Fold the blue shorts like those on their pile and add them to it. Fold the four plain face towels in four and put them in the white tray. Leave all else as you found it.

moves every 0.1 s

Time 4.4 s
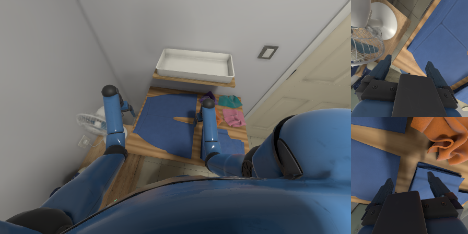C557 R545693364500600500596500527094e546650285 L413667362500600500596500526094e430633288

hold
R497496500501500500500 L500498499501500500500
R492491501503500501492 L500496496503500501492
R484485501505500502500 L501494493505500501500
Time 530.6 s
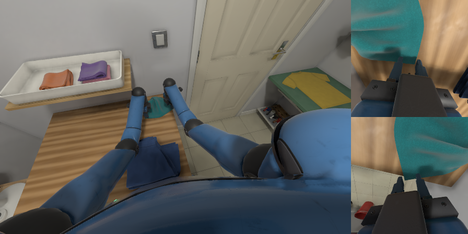C557 R486680396498600507432494573035e520627320 L443681377499600506506506400036e443630294

R501507499499501500500 L501505499
R501513498499502500500 L503510498
R500515499500503501500 L504513497
R500514499500503501500 L503511498
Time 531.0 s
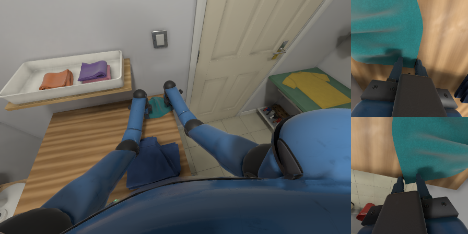C557 R486685396498600506434494575035e520627320 L444685376499600506506506400036e444630293

R500508499 L501506498
R500502499 L500502499
R500500499 L500500500
hold
hold
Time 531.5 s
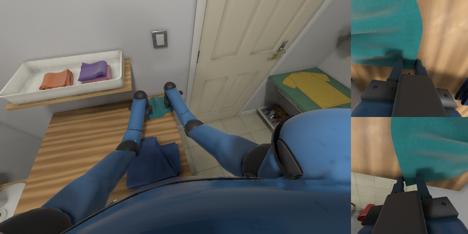C557 R486687396498600506435494576035e521627319 L445686376499600506506506400036e444631292

hold
L500500500
R500501500 L500501500
R500502500 L500501500
R500502500 L500501500
L500501500
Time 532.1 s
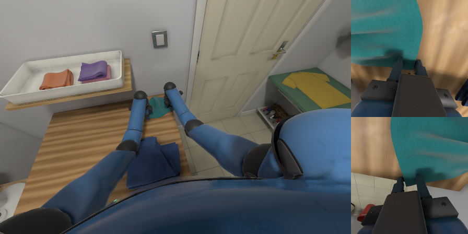C557 R486687396498600506435494576035e521627320 L445687376499600506506507400036e444631293

R500502500 L500501500
L500501500
R500503500 L500502500
R499503500499501500497 L500502500499500500495
L500501501
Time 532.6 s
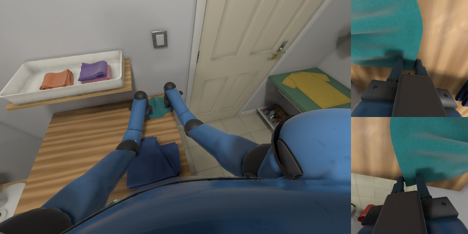C557 R486687396498600505436494576035e520627320 L444687376499600506506506400036e444630293

R499503502500500500492 L500502503500500500492
R498503502 L500502503
R498503502499500500492 L500501503
L500502502499500500494
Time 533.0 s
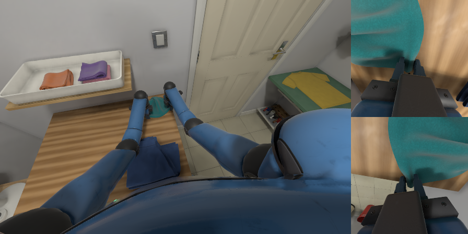C557 R485687397497600505436494576023e520626321 L445687377499600506506507400023e444630294

R499503501499500500494 L500502503
R498504502 L500502503500500500496
R498504501500500499496 L499502503500500500492
R498503501 L499503502
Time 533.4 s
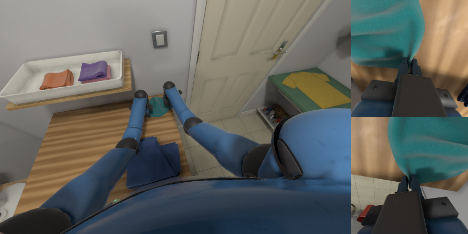C557 R484687398498600506436494576013e519625322 L444687379499600506506506400014e444629295

R499503501499500500496 L500503502500500500496
R498504502 L500502503
R499504502500500500497 L500502502499500500497
R499503501 L499503502
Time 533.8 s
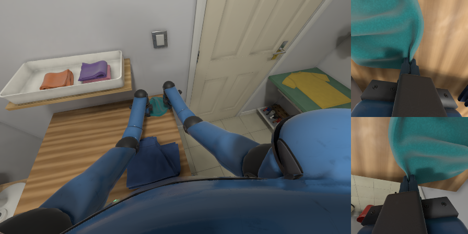C557 R484687398497600506436494576006e519624323 L445687379499600506506506400006e444628296

L499503502
hold
R500503500499500500497 L500502501500500500497
hold
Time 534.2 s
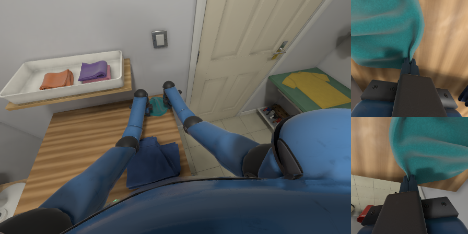C557 R484687398497600505436494576005e519624323 L444687380499600506506506400005e444627297

R500504500 L500503500
hold
R500503500
hold
L500504500
hold
R500504500 L500503500
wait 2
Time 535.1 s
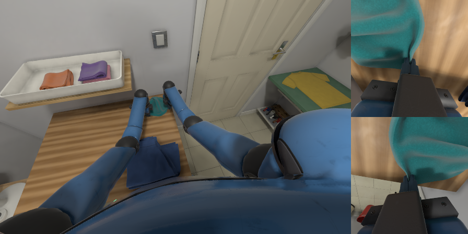C557 R484687398497600505436494576005e519624323 L444687380499600506506506400005e444628297

R500503499501501500500 L500502499501500500500
R501501497502502500500 L500501498503500500500
R502499494504503501500 L500499496504499501500
R502497492506504502500 L501496494505498501500
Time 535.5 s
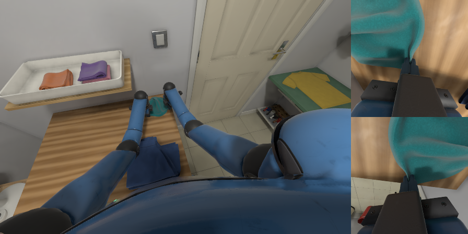C557 R485687396496599510438490578005e520627319 L445687378498599511507511401005e444630292

R503493490507505502500 L501492492508497502500
R504489488508506502500 L501489490509497502500
R505487486509506503500 L501486488509496502500
R504486485509506503500 L501484488510496502500
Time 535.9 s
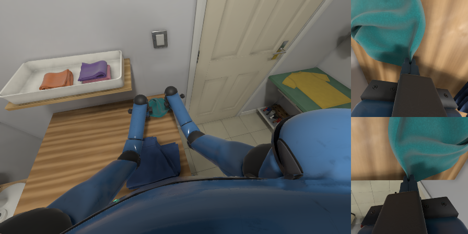C557 R486682391494597523446477581005e524637308 L445681374494597524512525404005e445638283

R504483483508507504500 L502483486510496502500
R505481481508507505500 L501480484509496501500
R505479479508507505500 L501477483509496501500
R505477479507507505500 L501476483508497501500
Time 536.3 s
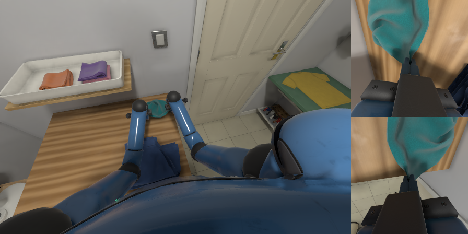C557 R488673382490593536457464583005e529644296 L446672366490592537517538409005e445644271

R505476479507507504500 L500475483508497501500
R505476480507506504500 L500475485509496501500
R504475482507505504500 L500475486508497501500
R503475484506505504500 L500475486506499501500
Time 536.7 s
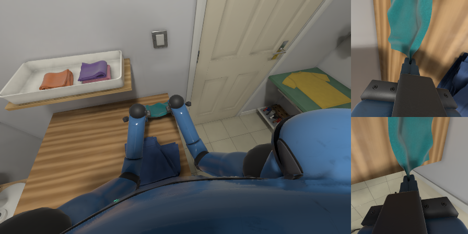C557 R491662374488588546467452582005e533648287 L446660360487587548520549415005e446648263

R502475485506504504500 L499475487505499501500
R502474486506503504500 L499475488505499500500
R502473486505503503500 L498474489506499500500
R501472487505503503500 L498474489506499501500
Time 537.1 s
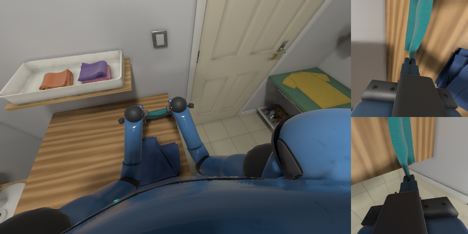C557 R491650368485583554474444579005e534649282 L445649354486583555520556420005e446649259

R501475489504503503500 L498477490505499501500
R501480492504502503500 L499482493504499501500
R500485494503501502500 L499486496
R500490496502501501500 L499490497502499500500
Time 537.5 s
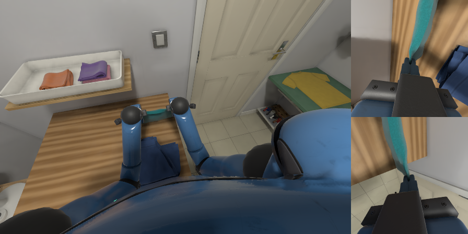C557 R492642364484579559478439576005e534650281 L445641351485580558521560423005e446649259

R500494499 L499495498
hold
hold
hold
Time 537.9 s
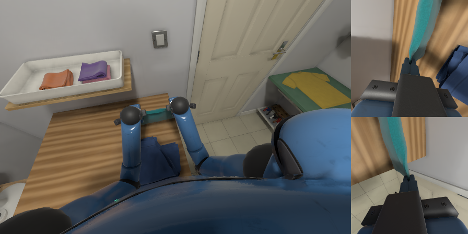C557 R492641364484579559478439576005e534649282 L444641351484579559521561424005e446649259

R500498500 L501498500
R500493499e501493499 L501492500e500493500
R500486499e501485498 L500485500e500485499
R500479500e500480500 L500479500e500480500
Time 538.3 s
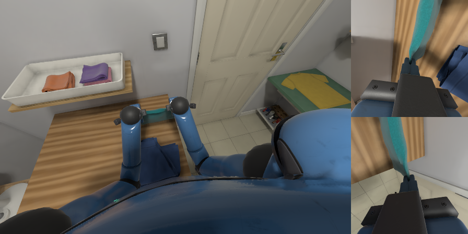C557 R492641364484579559478439576005e534651281 L445640351484579559521561424005e446650259

R500474500e498479503 L500475499e500479503
R500474500e498479503 L500475500e500479503
R500479500e500480500 L500479500e500480501
R500481500e501481499 L500480500e500480499
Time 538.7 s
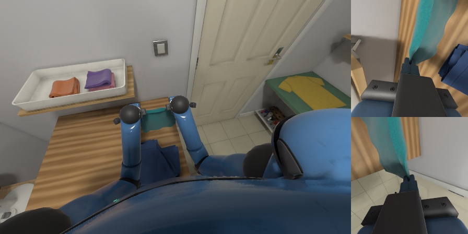C557 R492639364484579559478439576005e533650282 L445639351484579559521561424005e446650260

R500480500e500480499 L500479500e500480500
R500480500e501480499 L500480500e500480499
R500480500e501480499 L500480499e500480499
R500479500e500480499 L500480499e500480499
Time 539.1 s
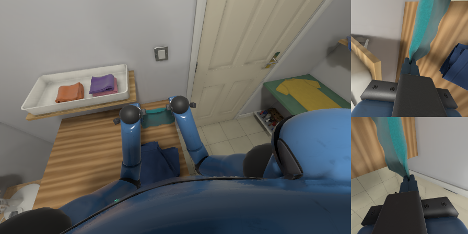C557 R492639364484579559478439576005e533650282 L445639351484579559521561424005e446650260

R500480500e501480499 L500481500e500480498
R500486499e503481495 L500486500e499481495
R500493499e503489495 L500493500e499489495
hold
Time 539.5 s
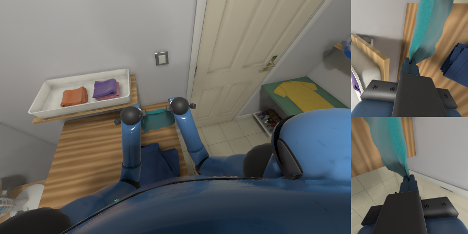C557 R492641364484579559478439576005e534650281 L445641351484579559521561424005e446649259

R501500500
hold
hold
hold
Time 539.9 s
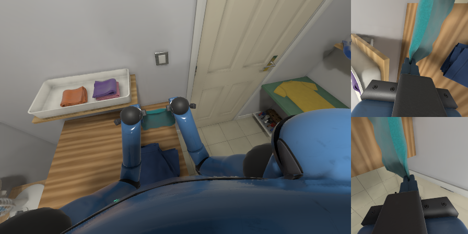C557 R492641364484579559478439576005e534650281 L445641351484579559521561424005e446649259

B500502500
B499508500
B498516500
R497499499 B497524500
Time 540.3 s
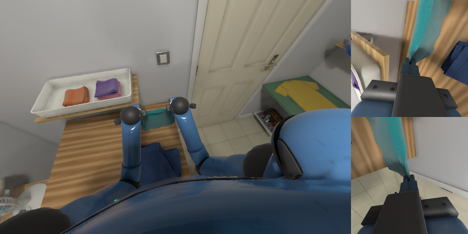C557 R491641364484579559479439576005e533650281 L444641351484579559521561424005e446649259

B495532500
B494539500
B494544500
B494548500
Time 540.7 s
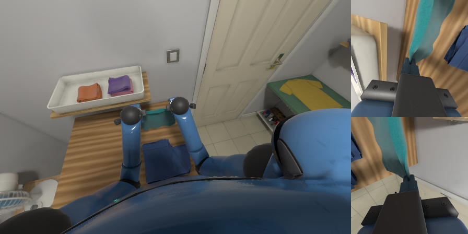C557 R492641364484579559478439576005e536650283 L445641351484579559521561424005e449649260

B493551500
B493554500
B493555500
B493555500
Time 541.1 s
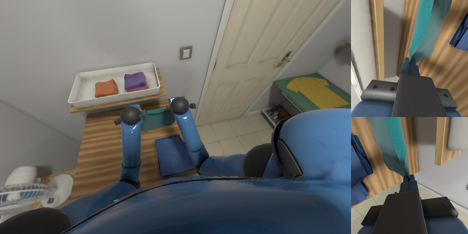C557 R492641364484579559478439576005e536650282 L445641351484579559521561424005e449649260

B493553500
B493551501
B493547501
B494541500
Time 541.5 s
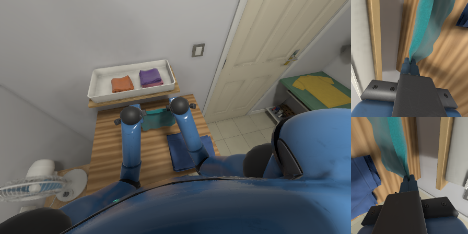C557 R492641364484579559478439576005e536650282 L445641351485579559521561424005e449649260

B496535500
B497528500
B497521500
B498513500
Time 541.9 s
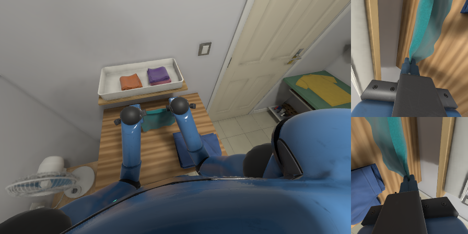C557 R492641364484579559478439576005e535650282 L445641351485579559521561424005e448649259

hold
hold
hold
hold
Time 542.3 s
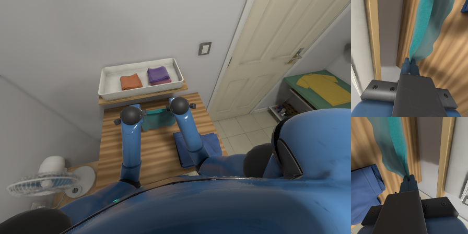C557 R492641364484579559478439576005e533650281 L444641351484579559521561424005e445649258

hold
hold
hold
hold
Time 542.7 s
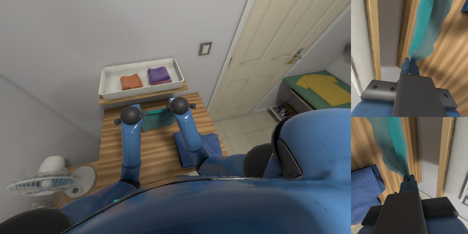C557 R492641364484579559478439576005e534650282 L445641351485579559521561424005e447649259

hold
hold
hold
hold
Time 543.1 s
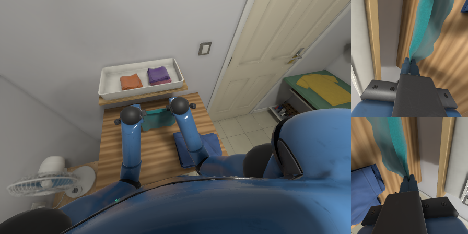C557 R492641364484579559478439576005e534650281 L444641351484579559521561424005e446649259

hold
hold
hold
hold
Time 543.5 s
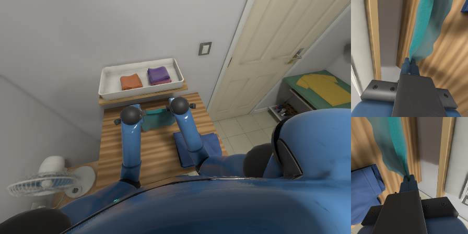C557 R492641364484579559478439576005e534650281 L445641351484579559521561424005e446649259

hold
R499500498 L499500498
R497500495 L497500495
R495499493 L495499493
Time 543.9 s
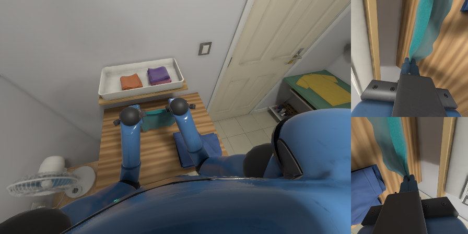C557 R491641363484579559478439576005e534650281 L444641350485579559521561424005e446649258

R494499491 L494499491500500500500
R493500489499500500500 L493500490
R493500488 L492501488499500500500
R491500488 L491500487
